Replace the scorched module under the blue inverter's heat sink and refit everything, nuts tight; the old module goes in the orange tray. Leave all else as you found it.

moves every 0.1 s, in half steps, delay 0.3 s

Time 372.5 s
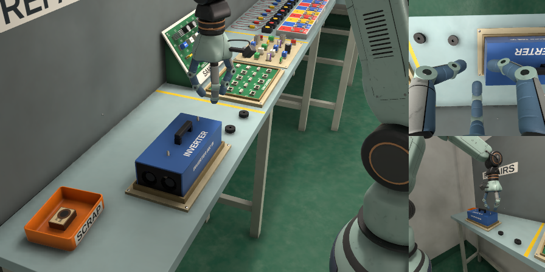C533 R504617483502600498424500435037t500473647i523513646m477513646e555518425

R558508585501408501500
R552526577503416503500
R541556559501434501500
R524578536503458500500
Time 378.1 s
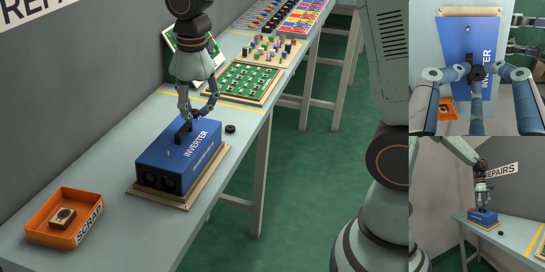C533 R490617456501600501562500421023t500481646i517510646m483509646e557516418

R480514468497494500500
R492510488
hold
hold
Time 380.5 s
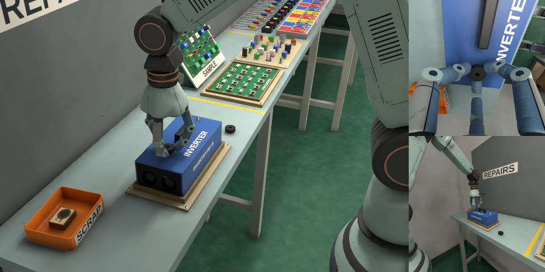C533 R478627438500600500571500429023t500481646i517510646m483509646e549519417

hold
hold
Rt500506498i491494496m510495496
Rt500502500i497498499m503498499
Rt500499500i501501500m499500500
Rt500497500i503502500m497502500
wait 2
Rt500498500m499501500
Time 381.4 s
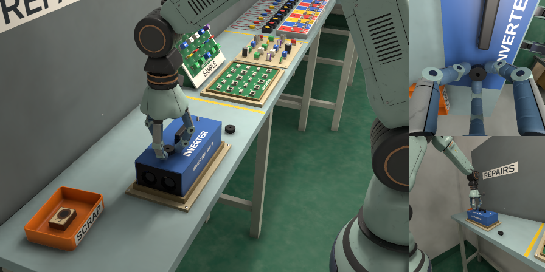C533 R478628437500600500571500429025t500481646i519511646m482510646e549519417

Rt500498500m498501500
R500496500t500497500
R503482500t500498501i501500501
R504468498t500503501i497498501m503498501
R501476499500494500500
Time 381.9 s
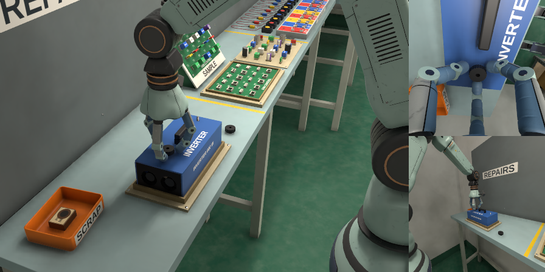C533 R478628437500600500571500429031t500477646i521513646m480512646e549519417

R500492500500490500500t500505500i496497500m504498500
R499500501500490500500t500505500i495497500m505497500
R500500500500490500500t500505500i495497500m505497500
R500500500500488500500t500505500i495497500m505497500
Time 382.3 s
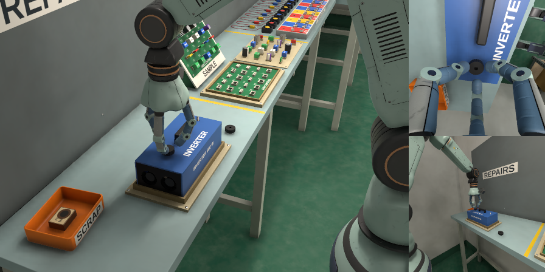C533 R479623437500600500573500431027t500479647i519511647m481511647e551518416

R500500500500488500500t500505500i495497500m505497500
R500500500500490500500t500505500i495497500m505497500
R500500500500490500500t500502499i497498498m503498498
R500500500500488500500t500506498i492495496m508495496
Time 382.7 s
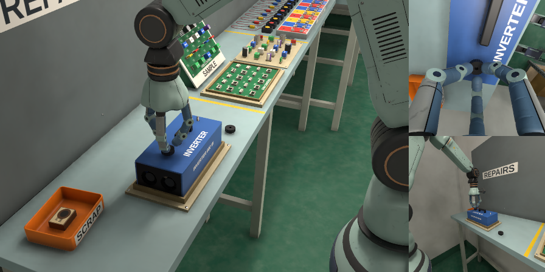C533 R479623437500600500578500438015t500485647i514508647m486508647e551518416

R500500500500488500500t500503499i496498498m504498498
R500500500500490500500t500506498i493496497m507496497
R500500500500490500500t500508496i490494494m510494494
R500508500500488500500t500498501i502501502m498501502
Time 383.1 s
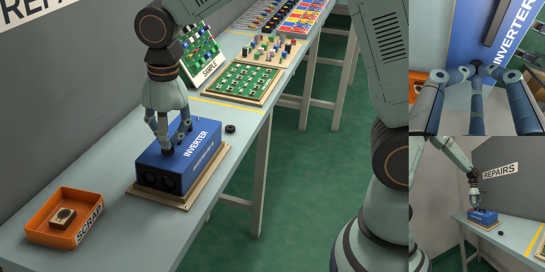C533 R479623437500600500583500445002t500490646i507504645m492504645e551518416

R500514500500494500500t500501500i499500500m501500500
R500518500500524500500t500498501i502502502m498502502
R501518499500558500500
R501520499500588500500i502501501m498501501
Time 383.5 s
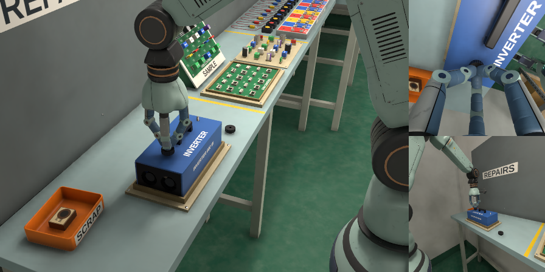C533 R479624437500600500587500451001t500491646i507504645m493504645e551518417

R500520500499608499500t500498502m497501502
R500520500500618497500t500497502i502502502
R501520499500620497500t500500501i498499499m501499499
R501520499499620499500t500504498i493496496m507495496
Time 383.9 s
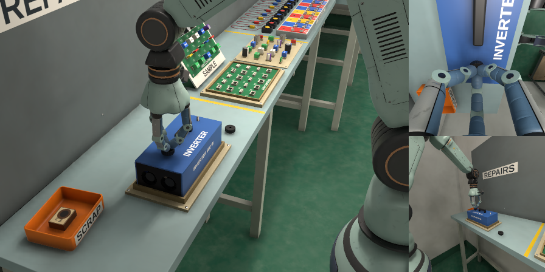C533 R479625437499600500554501416001t500492645i508504645m493504645e551518417

R501520499499622499500t500507496i489494493m511493493
R501520499499620499500
R501518499499620499500t500507497i489494494
R500518497499620499500
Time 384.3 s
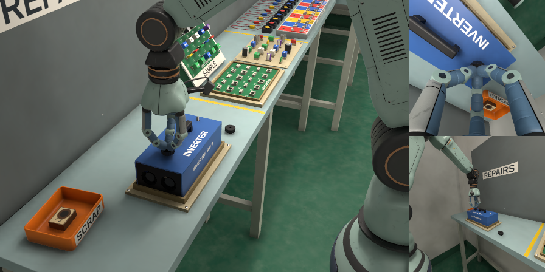C533 R479625438499600500469500405000t500493645i507504645m494504645e551518417

R500518497499620499500
R500518497499620499500
R500518497499622499500
R499518499500620500500
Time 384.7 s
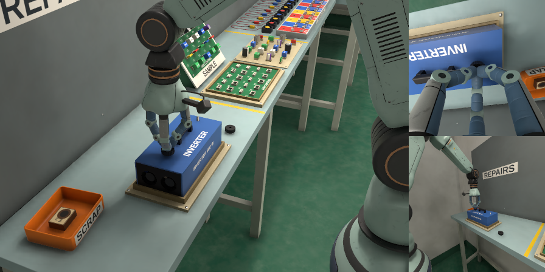C533 R479625438499600500407500463000t500493644i506503644m495504644e550519417

R499518499500620500500
R499518499500620500500
R500518500500620500500
R500518500500620500500
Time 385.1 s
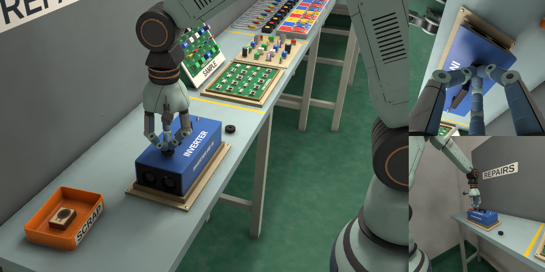C533 R479625437499600500413499550000t500493644i506504644m494504644e550519417

R499518501499620499500
R499518501500620497500
R499518501501618499500
R501518501501620499500
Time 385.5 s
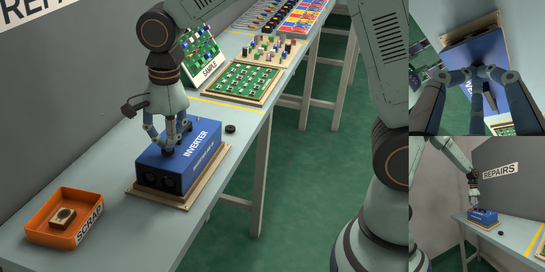C533 R479625437499600500484500599000t500493644i506504644m495504644e551518417

R501518501501620499500
R501518501501620499500
R501518501501616499500
R503518503500600497500
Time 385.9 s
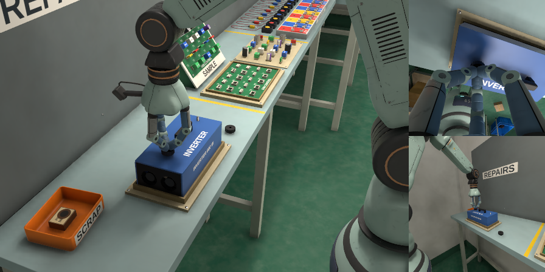C533 R478625437499600500567501575000t500493644i506504644m495504644e550519417

R504518501500578497500
R504518501500546497500
hold
hold
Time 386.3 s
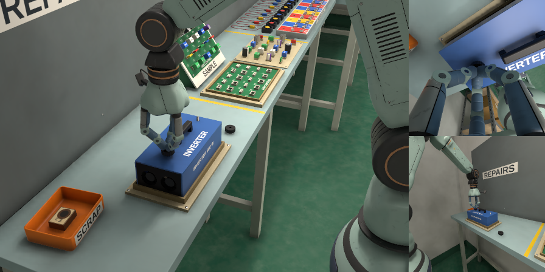C533 R478625437499600500600501506000t500493644i506504644m494504644e550519417

R503504500
R503492500500496497500t500503498i493496496m506496496
R503490500501472499500t500498500i501500500m499500500
R501492501500440500500t500497502i502502502m497502502
